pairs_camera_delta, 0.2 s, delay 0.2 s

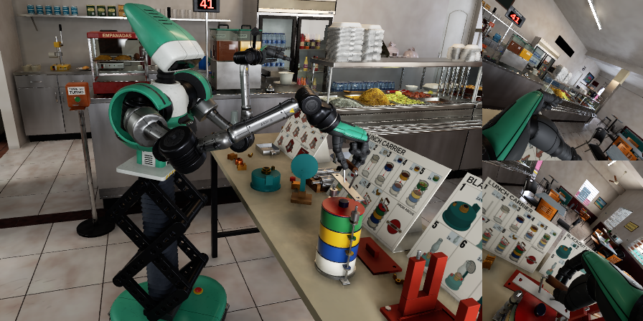R 287 7 945, 17 90 39, 97 -23 10, 11, tips 15 31 124, 23 58 125, 7 57 126, -10 43 56, -22 42 51. L 187 -448 1535, 97 12 23, 13 54 -83, 96, tips 15 12 123, 21 -106 124, 4 -106 125, -13 -107 122, -28 -104 102. Base. Camera 646, 2 -94 -35

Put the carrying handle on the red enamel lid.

R: position x=-4 y=+1 z=-7 rotation rx=-0.6 ry=+0.1 rz=-0.4 grip=-11 thumb thumb_x=+0 thumb_y=+13 thumb_z=-4 index index_x=-1 index_y=-5 index_z=-1 middle middle_x=-1 middle_y=-7 middle_z=-3 ring ring_x=+0 ring_y=-1 ring_z=+0 little little_x=+0 little_y=+0 little_z=+0 | L: position x=+0 y=+0 z=+0 | base forward=+0 left=+0 turn_left=+0.0
